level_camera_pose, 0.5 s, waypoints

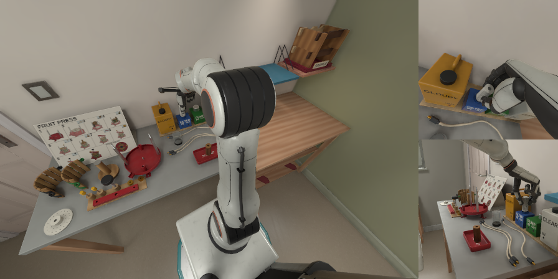R -162 522 699, -10 99 4, -19 -5 98, 21, tips 22 47 176, 34 93 177, 8 86 176, -14 61 79, -31 60 72. Camera 666, 0 76 65, 100 0 0
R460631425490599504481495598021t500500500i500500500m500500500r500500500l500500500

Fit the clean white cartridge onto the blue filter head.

R460635424490599504481495598005t503532488i497482495m500487495l501499500
